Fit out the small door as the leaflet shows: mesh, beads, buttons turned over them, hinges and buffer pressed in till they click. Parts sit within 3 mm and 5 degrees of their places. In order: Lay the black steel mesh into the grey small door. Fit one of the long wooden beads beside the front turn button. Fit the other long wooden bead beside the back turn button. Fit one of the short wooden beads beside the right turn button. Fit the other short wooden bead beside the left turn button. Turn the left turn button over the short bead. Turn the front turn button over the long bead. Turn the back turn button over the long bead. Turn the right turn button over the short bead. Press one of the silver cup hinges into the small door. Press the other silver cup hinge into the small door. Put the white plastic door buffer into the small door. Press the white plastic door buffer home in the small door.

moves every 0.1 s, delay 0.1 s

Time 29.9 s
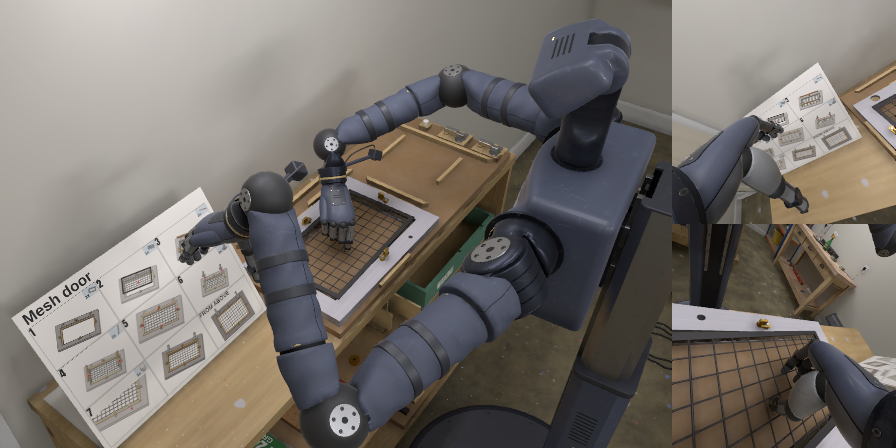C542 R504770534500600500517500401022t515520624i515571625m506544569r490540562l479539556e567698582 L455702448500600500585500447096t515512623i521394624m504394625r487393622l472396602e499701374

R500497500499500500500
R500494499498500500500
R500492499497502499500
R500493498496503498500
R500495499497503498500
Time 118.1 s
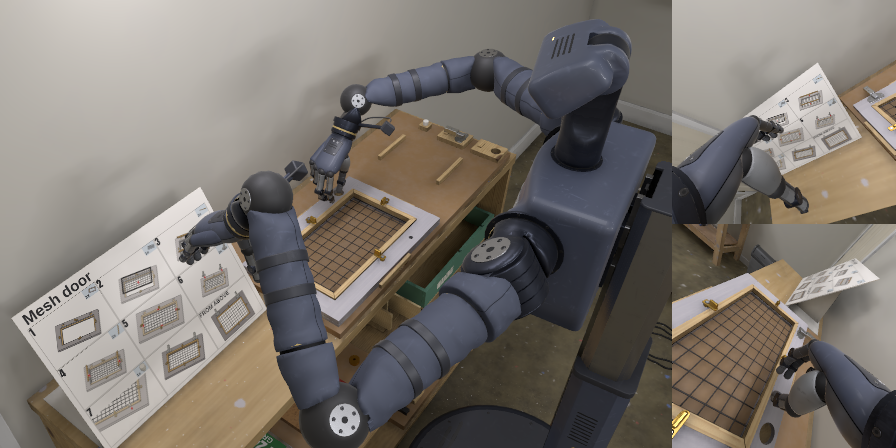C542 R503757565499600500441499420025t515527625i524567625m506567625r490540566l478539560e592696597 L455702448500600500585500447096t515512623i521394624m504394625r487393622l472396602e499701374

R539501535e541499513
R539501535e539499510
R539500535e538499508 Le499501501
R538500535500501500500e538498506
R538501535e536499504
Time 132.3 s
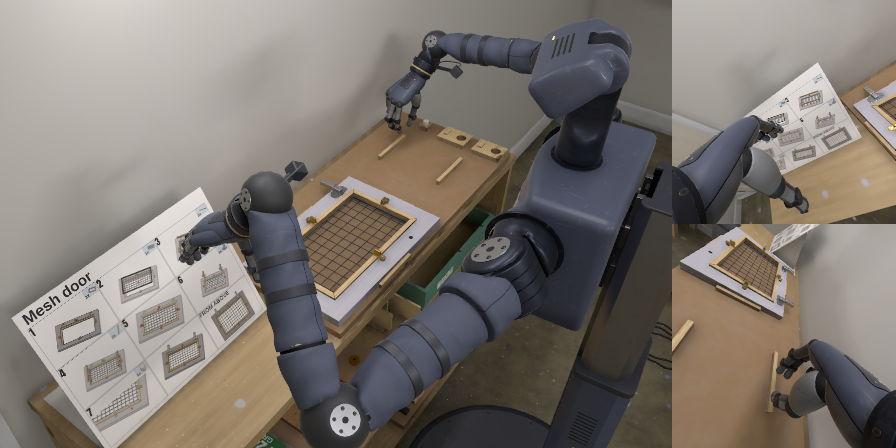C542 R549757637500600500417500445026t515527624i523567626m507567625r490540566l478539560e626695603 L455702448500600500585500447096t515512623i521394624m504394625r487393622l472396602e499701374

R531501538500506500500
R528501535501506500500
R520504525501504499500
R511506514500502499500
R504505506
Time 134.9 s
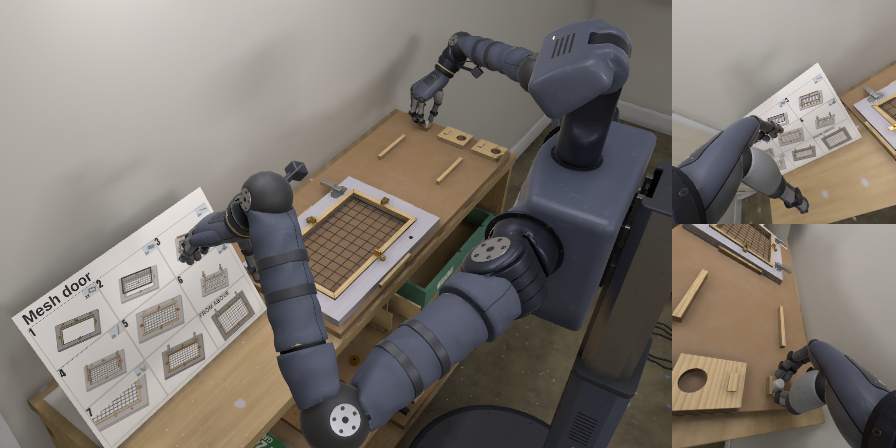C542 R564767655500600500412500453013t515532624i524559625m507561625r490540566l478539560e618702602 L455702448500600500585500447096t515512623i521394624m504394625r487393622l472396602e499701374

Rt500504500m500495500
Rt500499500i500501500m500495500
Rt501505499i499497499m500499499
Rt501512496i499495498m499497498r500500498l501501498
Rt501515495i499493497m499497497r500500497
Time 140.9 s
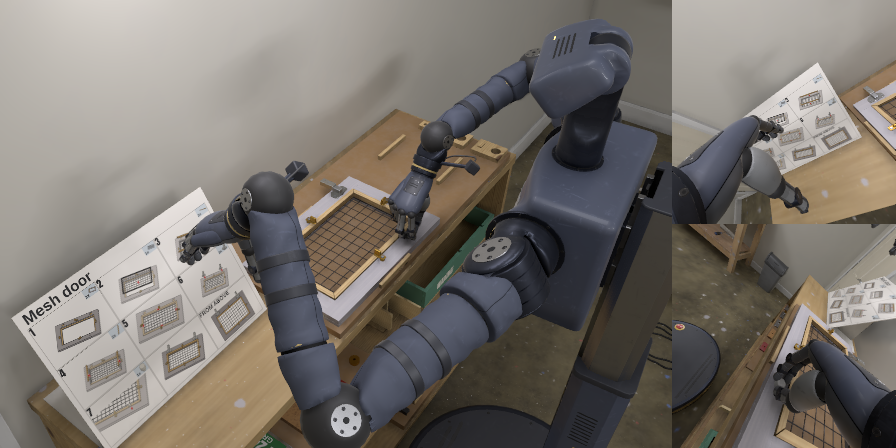C542 R543765535500600500440500420006t514535624i524554625m506557624r489543556l478542551e617700602 L455702447500600500585500447096t515512623i521394624m504394625r487393622l472396602e499701374

hold
Rt502517494i498493497
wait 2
R500503500
R500500500
R500498500
R500497500
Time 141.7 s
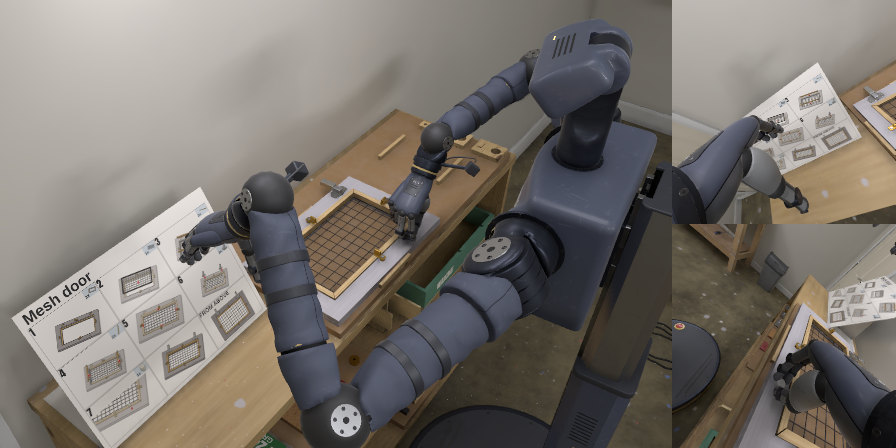C542 R543766535500600500440500420006t514535624i524554625m506557624r489543556l478542551e617700602 L455702448500600500585500447096t515512623i521394624m504394625r487393622l472396602e499701374

R500497500
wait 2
Rt501509498i499496499m500496499
R500499500t499500500i500499500m500499500
Rt500498500i500501500m500501500
Rt500497499i500503499m500503499
Rt500497499i500504499m500504499
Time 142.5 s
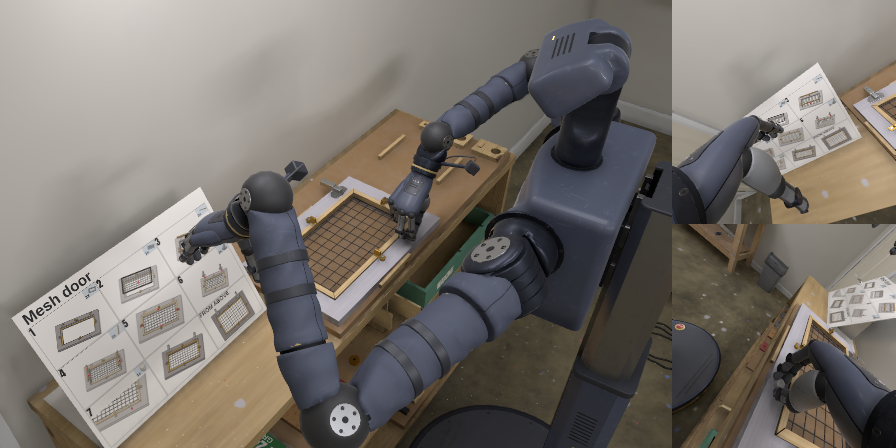C542 R543766535500600500440500420009t514533624i525556626m506558625r489543556l478542551e617700602 L455702448500600500585500447096t515512623i521394624m504394625r487393622l472396602e499701374

Rt500493500i501511500m500508500r500499502l500499501
R500500500t501495501i500510501r500499504l500500503
Rl500499503
Ri499502500r500499506l501498506
hold
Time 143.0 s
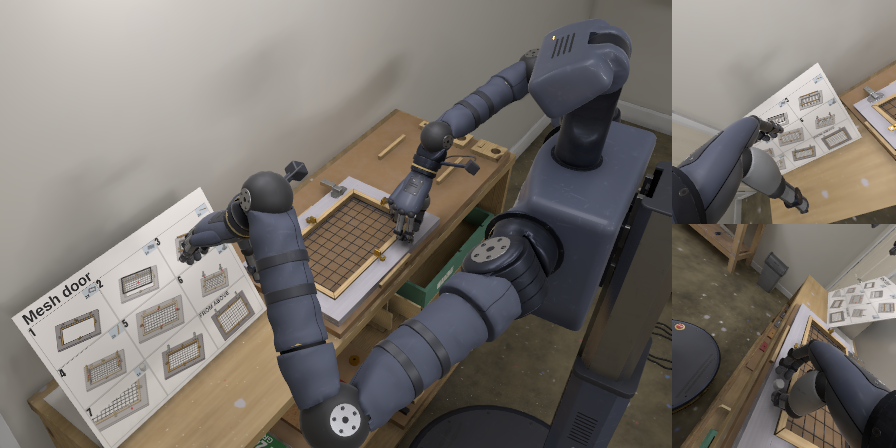C542 R543765536500600500440500420025t515527624i525567625m506567625r490542559l478541553e617700602 L455702448500600500585500447096t515512623i521394624m504394625r487393622l472396602e499701374

R500499500r500499505l501500503
R500495500500501500500l500500502
R499490500500502500500
R496491496
R494495492l501500501
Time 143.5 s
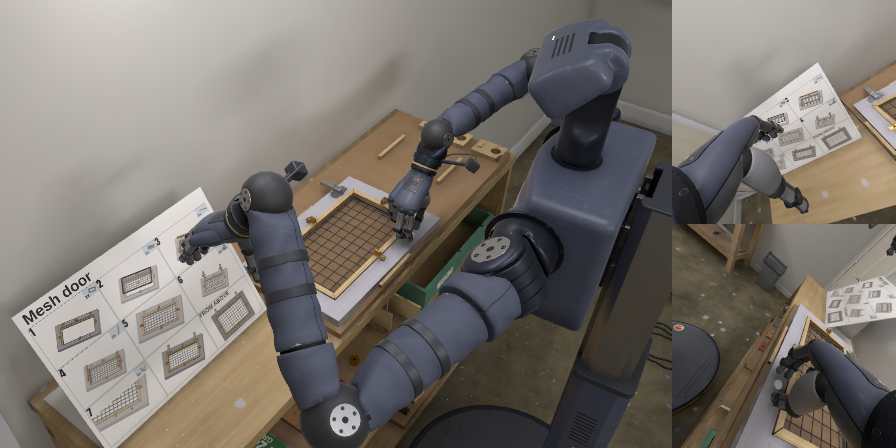C542 R542763535500600500439500421025t515527625i524567625m506567625r490540565l478539559e617699603 L455702448500600500585500447096t515512623i521394624m504394625r487393622l472396602e499701374

R493499490m501500500
R493501492
R496505495
R500508498
R501509500
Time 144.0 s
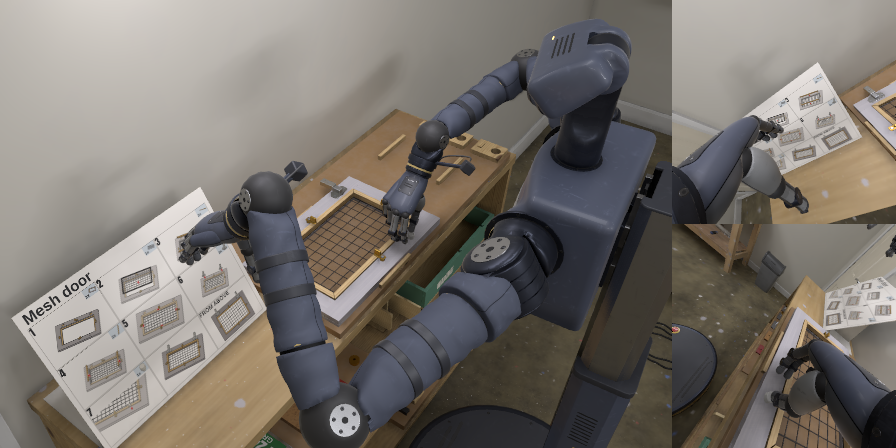C542 R539763532501600500439500421025t515527625i524567625m507567625r490540566l479539560e612700602 L455702448500600500585500447096t515512623i521394624m504394625r487393622l472396602e499701374

R501509501
hold
R500509500t500499500
hold
R501509501
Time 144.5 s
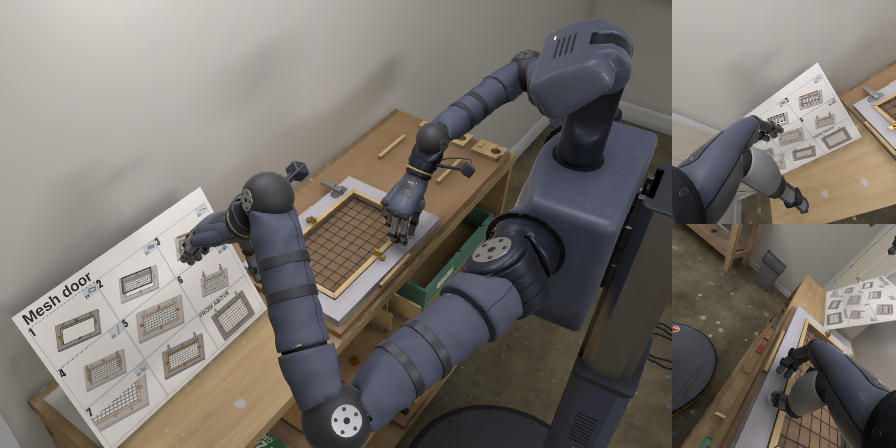C542 R539763531501600501438501421026t515526624i524567625m507567625r490540566l479539560e611700602 L455702447500600500585500447096t515512623i521394624m504394625r487393622l472396602e499701374

R501507501t500495500i500505500m500505500
R501500501t500485500i500514500m500514500
R501490501t500472500i500521500m500521500e502492501
R502476504t500464498i500525500m500525500
R505466508t500475499i500526499m500526500
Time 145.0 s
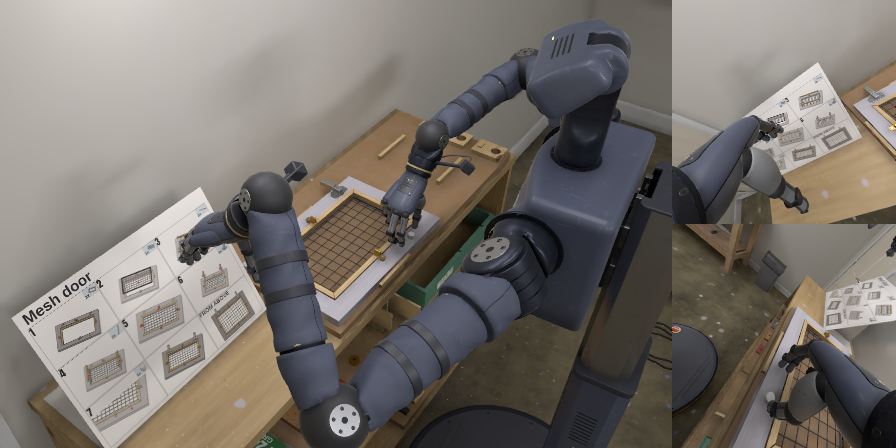C542 R539761532501600500439501421062t515507624i524584626m507584625r490540566l479540560e612699602 L455702448500600500585500447096t515512623i521394624m504394625r487393622l472396602e499701374

R510464518t500486499
R514466528t500497500
R517469535m499503500
R519470538
R518472537
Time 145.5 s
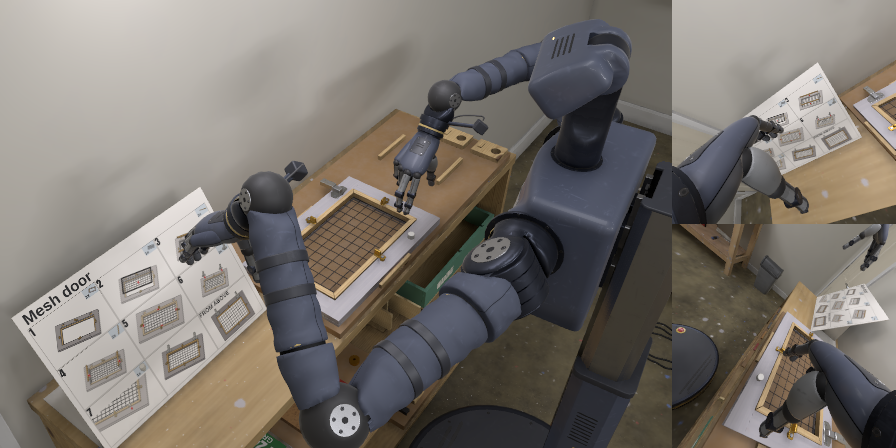C542 R547741547500600500439500421096t515488623i524606624m506606625r490540566l479540560e631690603 L455702448500600500585500447096t515512623i521394624m504394625r487393622l472396602e499701374

R516474533
R512481524
R508488516
R504494509
hold
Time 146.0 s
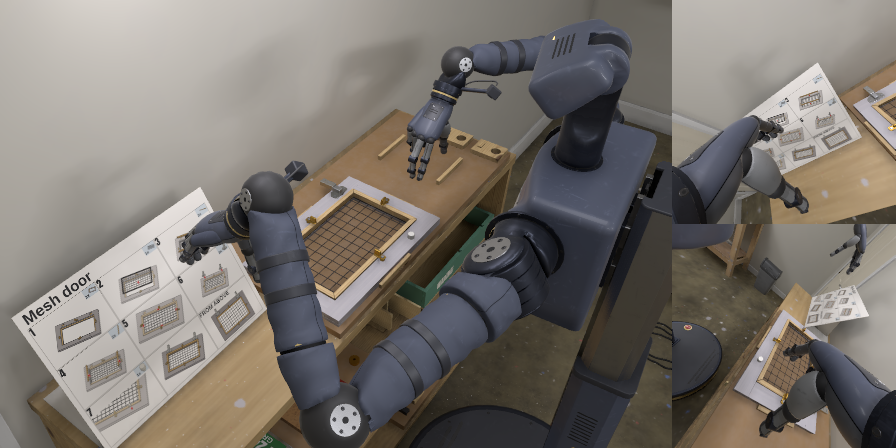C542 R553732558500600500439500421096t515488623i524606624m506606625r490540566l479540560e641688601 L455702448500600500585500447096t515512623i521394624m504394625r487393622l472396602e499701374

hold
hold
hold
hold
hold
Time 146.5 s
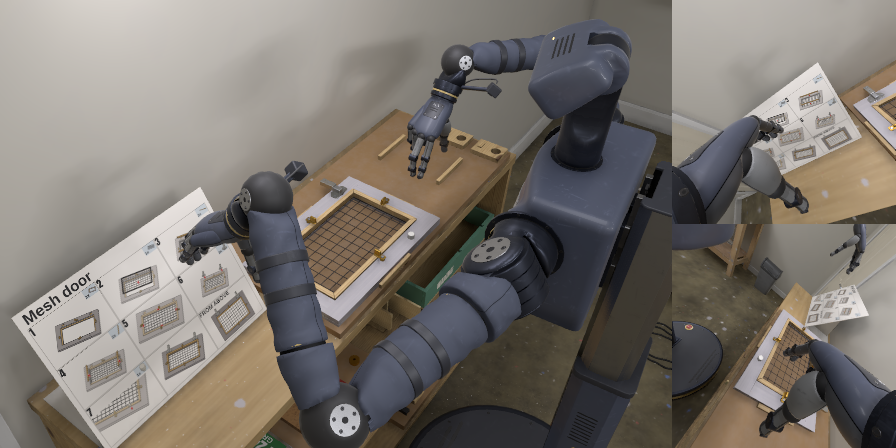C542 R553732559500600500439500421096t515488623i524606624m506606625r490540566l479540560e641688601 L455702448500600500585500447096t515512623i521394624m504394625r487393622l472396602e499701374

hold
hold
hold
